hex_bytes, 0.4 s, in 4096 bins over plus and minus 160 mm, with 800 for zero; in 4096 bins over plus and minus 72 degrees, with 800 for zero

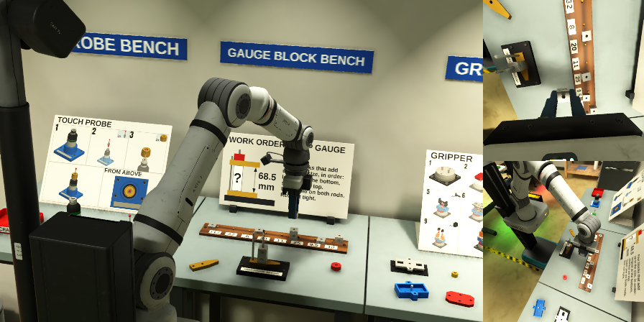R 166 717 1533, 1 100 0, 29 0 96, 23. Camera 847, 1 35 94, 100 -3 0

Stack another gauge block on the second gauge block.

9D043474C80080A7ADFF8
